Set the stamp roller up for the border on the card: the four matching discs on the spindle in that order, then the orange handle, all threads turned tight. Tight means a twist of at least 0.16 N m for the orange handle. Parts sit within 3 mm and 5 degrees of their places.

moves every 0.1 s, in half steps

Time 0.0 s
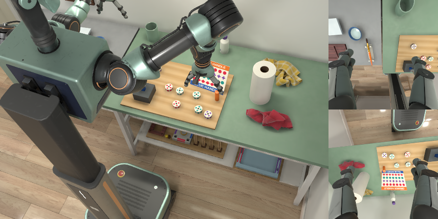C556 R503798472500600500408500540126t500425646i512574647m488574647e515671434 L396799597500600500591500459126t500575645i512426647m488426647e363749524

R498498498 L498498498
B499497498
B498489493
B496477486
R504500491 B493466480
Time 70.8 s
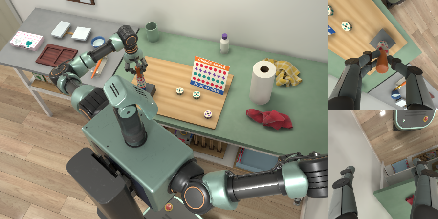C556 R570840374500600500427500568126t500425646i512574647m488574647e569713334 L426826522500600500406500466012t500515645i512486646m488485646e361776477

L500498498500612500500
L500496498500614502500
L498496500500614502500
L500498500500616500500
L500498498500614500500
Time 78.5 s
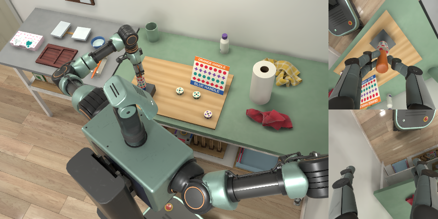C556 R570840374500600500427500568126t500425646i512574647m488574647e569713334 L427826523500600500461500592012t500515645i512486646m488486646e362779477

L502496498502612500500
L500496498502614500500
L499496496502616500500
L501496496500606500500
L501496496500568502500
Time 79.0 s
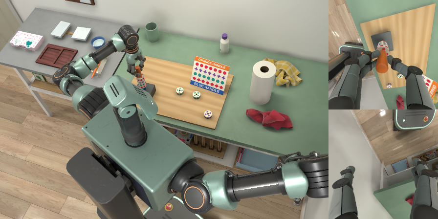C556 R570840374500600500427500568126t500425646i512574647m488574647e569713334 L427826523500600500567500575012t500515645i512486646m488486646e363780477

hold
L497496496502504500500
L498496498
hold
hold
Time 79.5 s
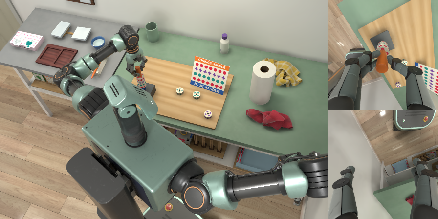C556 R570840374500600500427500568126t500425646i512574647m488574647e569713334 L427826523500600500575500567012t500515645i512486646m488486646e363780477

hold
hold
L499496496
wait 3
Lt500491497i500506498m500507498
L499496496500498500500t500501500i500501500m500501500
L500496498500490500500t500501500i500499500m500499500
L498496498500478500500t500502500i500497500m500497500
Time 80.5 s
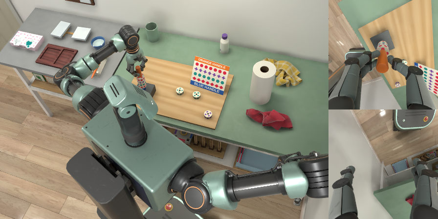C556 R570840374500600500427500568126t500425646i512574647m488574647e569713334 L428826523500600500572500569016t500518645i512485646m488485647e364780477

L496496499500442500500t500502500i500497500
L496496499500406500500
L496498499500388500500i500498500m500499500
L495498497500384500500
L495498497500386500500m500499500
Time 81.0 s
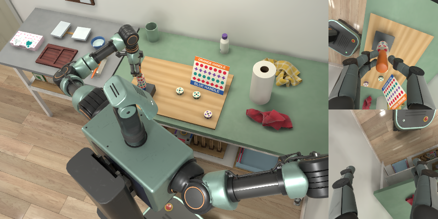C556 R570840374500600500427500568126t500425646i512574647m488574647e569713334 L427826523500600500500500600021t500519645i512482646m488482647e363779477

L495498497500386500500
L495498497500382500500t500501500i500499500m500499500
L497498496500384500500
L497498496502386500500
L497498494502386500500
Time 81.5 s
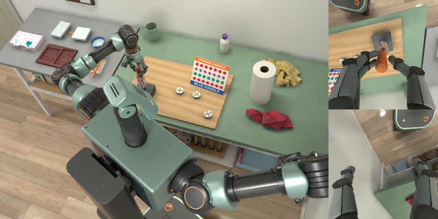C556 R570840374500600500427500568126t500425646i512574647m488574647e569713334 L426826523500600500413500549022t500520645i512481647m488481647e362778477

L497498494500384498500
L499498494500384498500
L499498496500384500500
L499498496500386500500
L499498496500384500500
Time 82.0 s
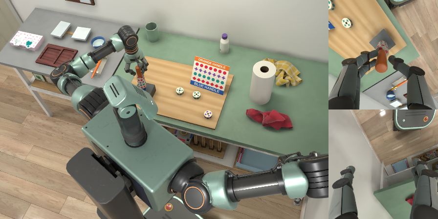C556 R570840374500600500427500568126t500425646i512574647m488574647e569713334 L426826522500600500415500448023t500520645i512481647m488481647e361777477

L499498496500384500500t500501500
L501498496500384500500
L501496496500384500500
L502498498500384500500
L502498498500384500500
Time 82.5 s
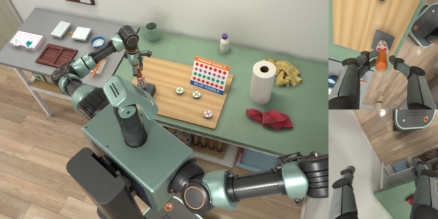C556 R570840374500600500427500568126t500425646i512574647m488574647e569713334 L427826522500600500505500400023t500521645i512481647m488481647e362778477

L502498498500386500500
L500498500502386500500
L500498500502382500500
L500498500500384500500
L500498500500384500500
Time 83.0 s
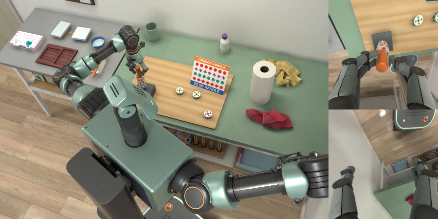C556 R570840374500600500427500568126t500425646i512574647m488574647e569713334 L428826522500600500589500454024t500521645i512481647m488481647e363780477

L498498500500384500500
L498498500500384500500
L498498498500420500500
L498498498500462500500
hold
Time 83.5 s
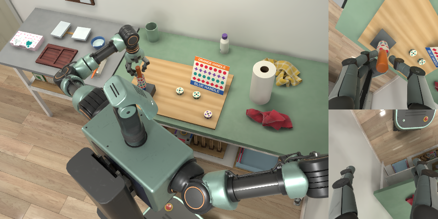C556 R570840374500600500427500568126t500425646i512574647m488574647e569713334 L428826522500600500595500532024t500521645i512481647m488481647e364780477

hold
hold
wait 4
L497500496502502500500t500495500i500505500m500506500
L499500496502512500500
L499498496500550500500t500495500i500505500m500506500
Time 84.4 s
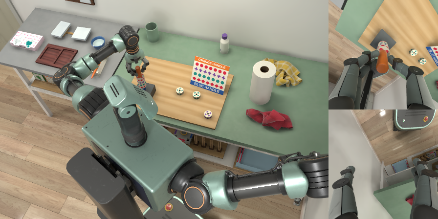C556 R570840374500600500427500568126t500425646i512574647m488574647e569713334 L428826522500600500597500524016t500518646i512484647m488485647e363780477

L499496496500590500500t500499500i500502500m500501500
L499498496500610500500t500493497i500505498m500506497
L497498496500614500500t500486494i500510496m500511495
L497498494500614500500t500482492i500513495m500514494
L497496494500612500500
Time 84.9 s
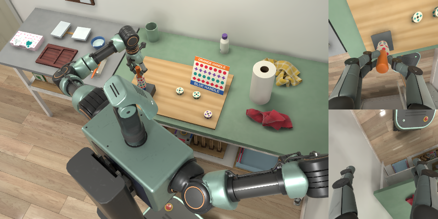C556 R570840374500600500427500568126t500425646i512574647m488574647e569713334 L427827522500600500572500431013t500516645i512486646m488486646e363779477

L497496496500612500500i500513495m500514495
L495496497500612500500
L495496497500614500500
L495496497500614500500
L495496497500614500500
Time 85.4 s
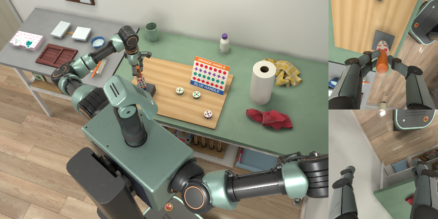C556 R570840374500600500427500568126t500425646i512574647m488574647e569713334 L427827522500600500478500402012t500516645i512486646m488486647e362778477

L495496497500614500500
L498496498500616500500
L498496498500614500500
L496496499500614500500
L496496501500614500500
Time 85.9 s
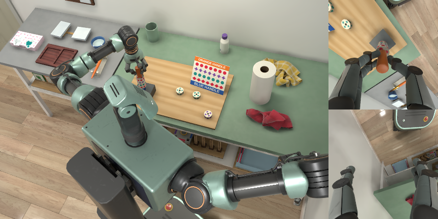C556 R570840374500600500427500568126t500425646i512574647m488574647e569713334 L426827522500600500404500471012t500516645i512486646m488486647e361776477

L498496500500616500500
L498496500500614500500
L498496500500616500500
L500496498500614500500
L500496498502614500500
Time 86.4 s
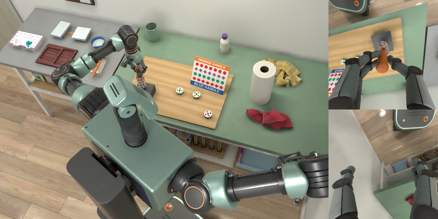C556 R570840374500600500427500568126t500425646i512574647m488574647e569713334 L426827523500600500427501568012t500516645i512486646m488486647e362778477

L500498498502614500500
L500498498500614502500
L502496498500614502500
L502496498500612500500
L502496498500612500500
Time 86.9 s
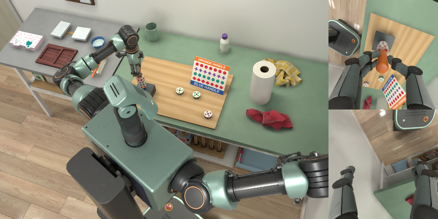C556 R570840374500600500427500568126t500425646i512574647m488574647e569713334 L427827523500600500522500598012t500516645i512486646m488486647e363780477

L502496498502616500500
L499496496502606500500
L499496496500566500500
L499496496500526500500t500486494i500511496m500512495
Lt500489495i500508497m500510496
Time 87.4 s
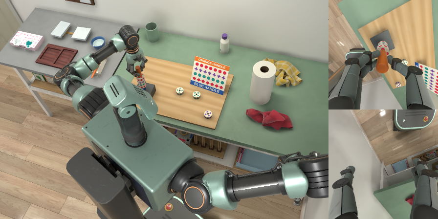C556 R570840374500600500427500568126t500425646i512574647m488574647e569713334 L427827523500600500575500566013t500516645i512486646m488486647e363780477

hold
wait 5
Lt500494498i500504498m500505498
L500496498500498500500t500500501i500501500m500501500
L500496498500490500500t500501500i500499500m500499500
L498496498500476500500t500502500i500497500m500497500
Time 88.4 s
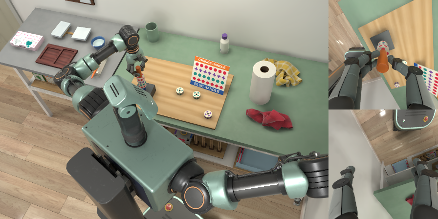C556 R570840374500600500427500568126t500425646i512574647m488574647e569713334 L428827523500600500573500569016t500518646i512485646m488485647e364781477

L496496499500442500500t500503499i500497500m500497500
L496498499500406500500i500497500
L495498497500388500500
L495498497500384500500t500499500
L496498499500386500500t500499500
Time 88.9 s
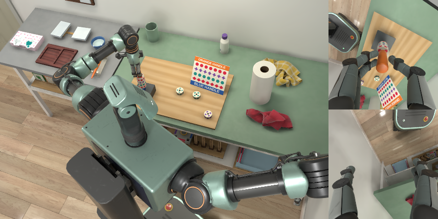C556 R570840374500600500427500568126t500425646i512574647m488574647e569713334 L427826523500600500500500600022t500520645i512481647m488482647e363779477

L496498499500386500500m500498500
L495498497500386500500
L497498494502384500500
L497498494500386500500
L497498494500382500500t500501500
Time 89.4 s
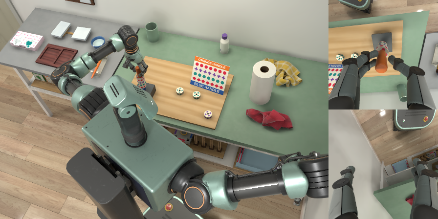C556 R570840374500600500427500568126t500425646i512574647m488574647e569713334 L426827522500600500408500540022t500520645i512481647m488480647e362777477

L497498496500384500500i500499500
L499498496500384500500
L499496494500384500500
L499496494500386500500
L499498496502384500500
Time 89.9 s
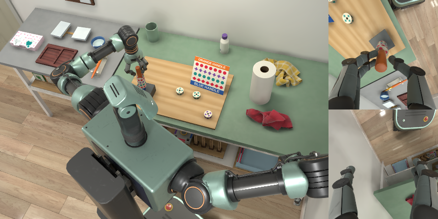C556 R570840374500600500427500568126t500425646i512574647m488574647e569713334 L426826522500600500421500439023t500520645i512480647m488480647e361777477

L501498496502384500500
L501498496500386500500
L502498498500384498500
L502498498500384498500
L500498498500384500500
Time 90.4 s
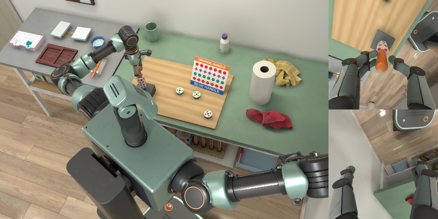C556 R570840374500600500427500568126t500425646i512574647m488574647e569713334 L427826521500600500515500401023t500521645i512480647m488480647e361777477

L500498498500384500500
L502498498500386500500
L502498500500384500500
L500498500500386500500
L498498500500386500500
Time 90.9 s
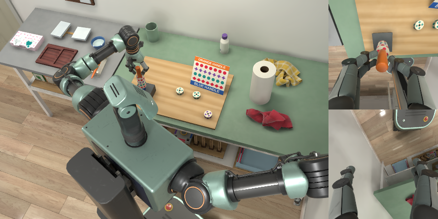C556 R570840374500600500427500568126t500425646i512574647m488574647e569713334 L428826522500600500593500464023t500521645i512480647m488480647e363780477

L498498500500384500500
L498498500500384500500
L498498500500418500500
L500498498500462500500
hold
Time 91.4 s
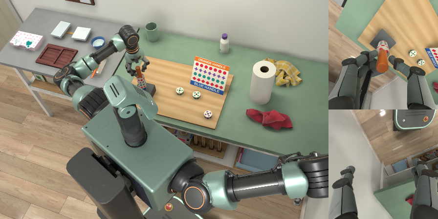C556 R570840374500600500427500568126t500425646i512574647m488574647e569713334 L428826522500600500594500533023t500521645i512480647m488480647e363780477

hold
L498498498502504500500t500499500i500502500m500503499
L498498498502514500500t500496500i500505500m500506499
L497498496500550500500
L499498494500590500500t500496500i500505500m500505500
